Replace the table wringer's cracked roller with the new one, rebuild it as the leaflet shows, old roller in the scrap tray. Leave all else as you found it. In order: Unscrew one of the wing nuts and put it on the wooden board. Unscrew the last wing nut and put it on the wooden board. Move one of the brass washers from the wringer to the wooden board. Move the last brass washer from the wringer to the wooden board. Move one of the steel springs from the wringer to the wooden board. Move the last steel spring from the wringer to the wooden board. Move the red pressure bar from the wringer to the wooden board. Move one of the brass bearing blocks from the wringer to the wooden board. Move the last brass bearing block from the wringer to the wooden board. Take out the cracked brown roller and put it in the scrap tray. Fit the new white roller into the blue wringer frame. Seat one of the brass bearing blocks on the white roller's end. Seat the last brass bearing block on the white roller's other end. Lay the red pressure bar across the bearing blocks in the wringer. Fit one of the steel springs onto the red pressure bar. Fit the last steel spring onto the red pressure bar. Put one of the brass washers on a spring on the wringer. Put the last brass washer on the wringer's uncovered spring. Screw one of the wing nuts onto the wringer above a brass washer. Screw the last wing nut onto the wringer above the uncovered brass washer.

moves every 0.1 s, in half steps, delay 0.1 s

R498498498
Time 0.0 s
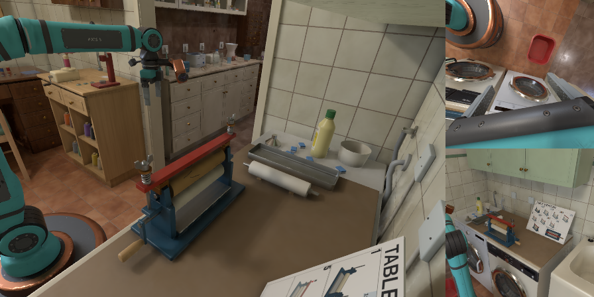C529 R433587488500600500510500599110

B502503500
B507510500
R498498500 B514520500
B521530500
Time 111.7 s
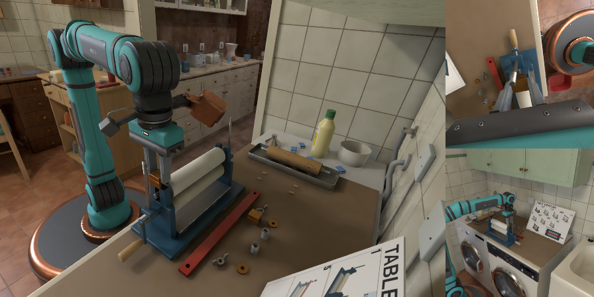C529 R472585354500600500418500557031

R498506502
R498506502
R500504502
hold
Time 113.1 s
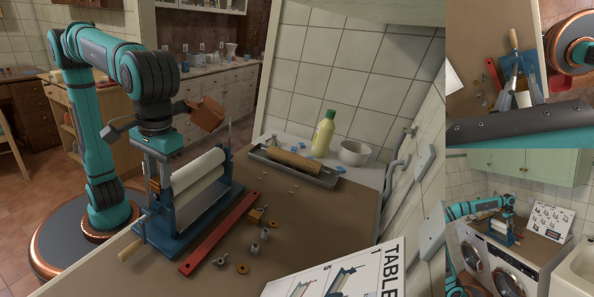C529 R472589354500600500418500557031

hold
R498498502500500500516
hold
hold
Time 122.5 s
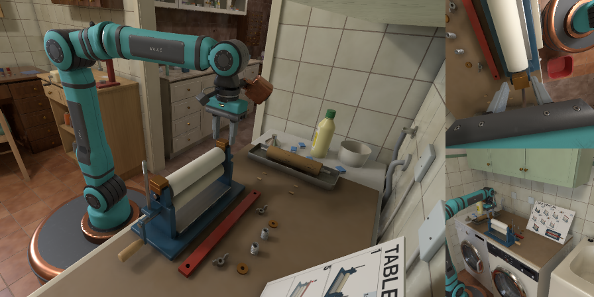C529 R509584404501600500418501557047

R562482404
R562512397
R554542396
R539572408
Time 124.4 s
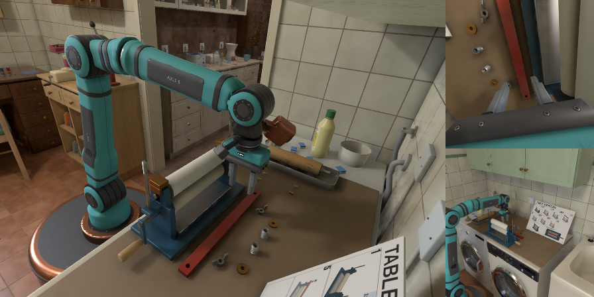C529 R520608372501600500418501557047

R453600440
R463606453
R477592473
R489570489
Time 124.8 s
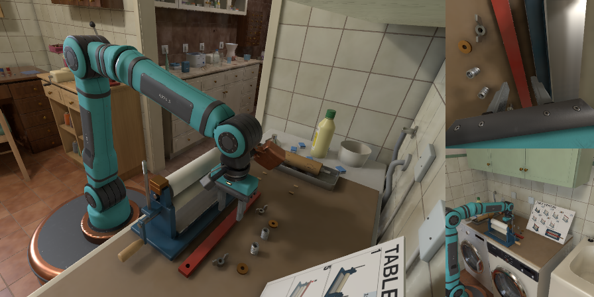C529 R514624364501600500418500557047

R494540497
hold
R498504502
R498498502500500500460
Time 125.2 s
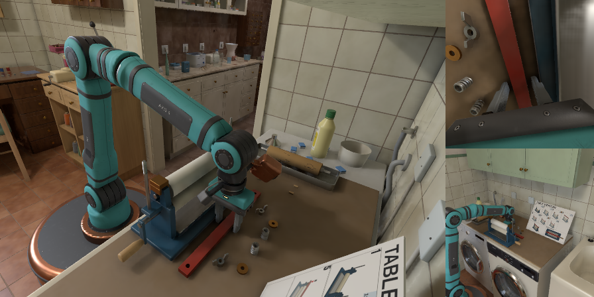C529 R513629363501600500418500557047

R498498502500500500460
R500498502500500500460
R500498502500500500473
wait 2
R500478502
R498452502
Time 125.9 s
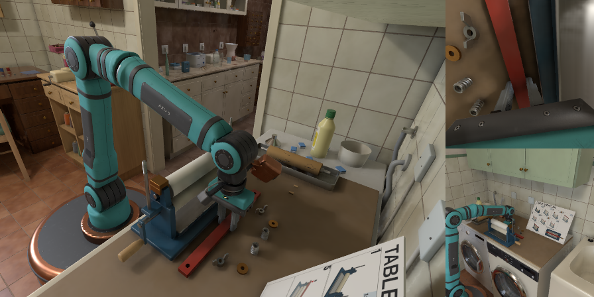C529 R513629363500600500418500557028

R498414504
R493380505
R491360507
R489350509
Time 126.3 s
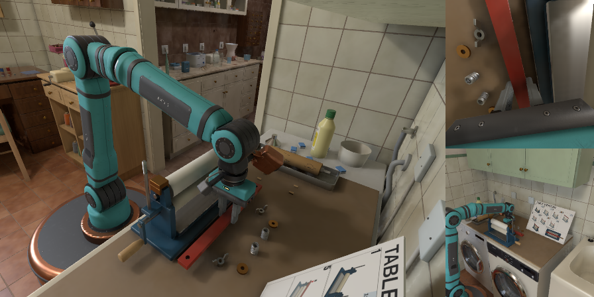C529 R513614363501600500418501557028

R487350511
R487350511
R484350512
R482350512
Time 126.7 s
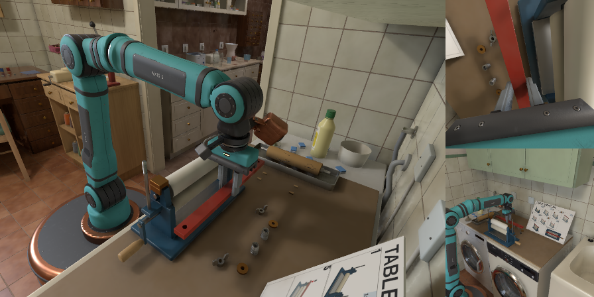C529 R511594365501600500418500557028

R478352518
R469358523
R447380540
R423406555
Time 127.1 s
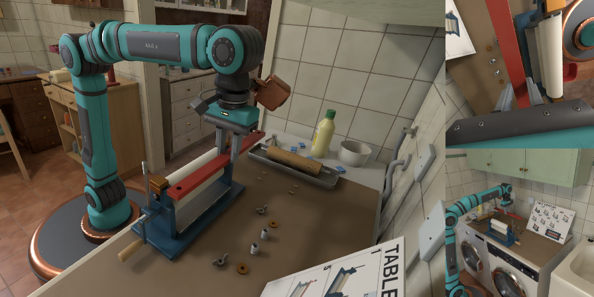C529 R508572367501600500418500557028

R403444571
R397476575
R421510557
R451530537
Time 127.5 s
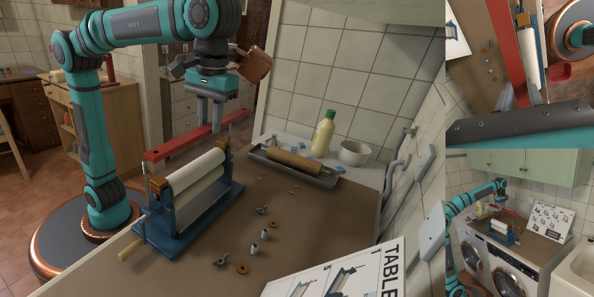C529 R494563377501600500418501557028

R480534516
R493528505
R496518504
R496512502
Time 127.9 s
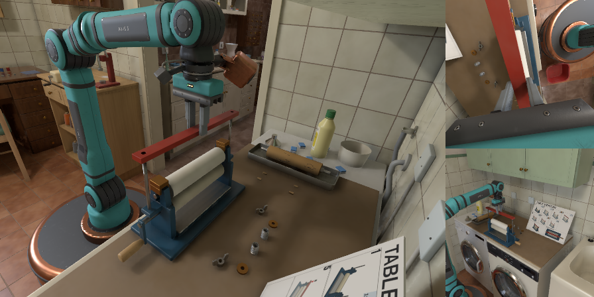C529 R490569380500600500418500557028

R498508502
R498502502
hold
hold
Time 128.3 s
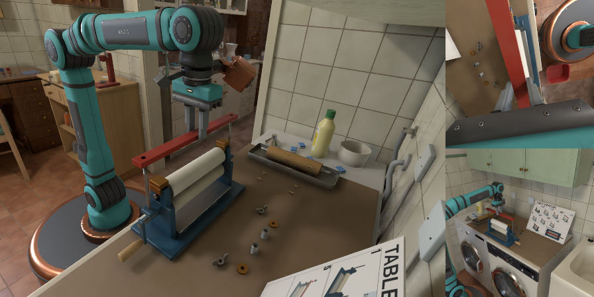C529 R490571380500600500418500557028

R498510502
R498526502
R498544502
R498552502
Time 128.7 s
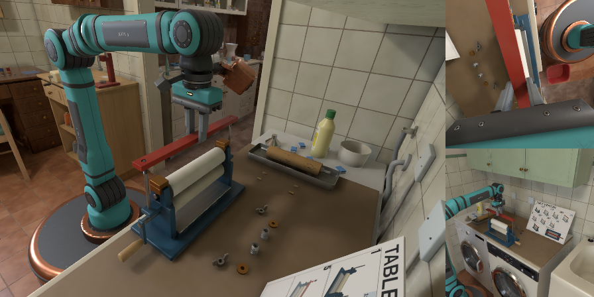C529 R490574380500600500418500557028

R498556502
R498554502
R498544502
R498530504
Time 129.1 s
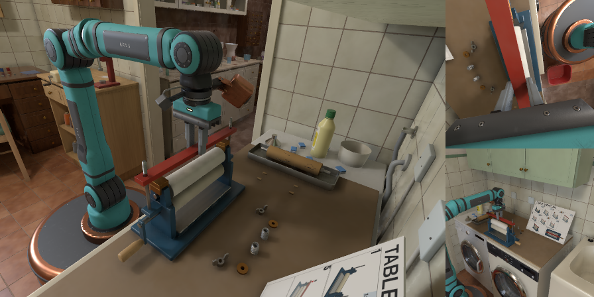C529 R490583380500600500418500557028

R498516504
hold
R498500502
hold
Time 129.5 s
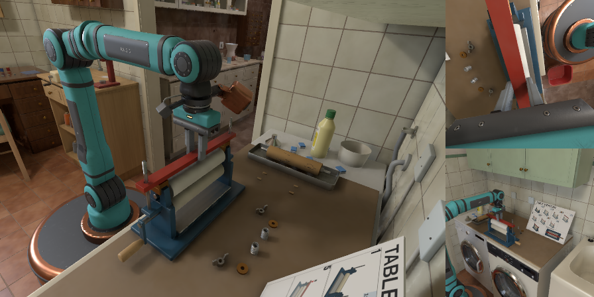C529 R490586380500600500418500557028

hold
R500498502500500500517
hold
hold
hold
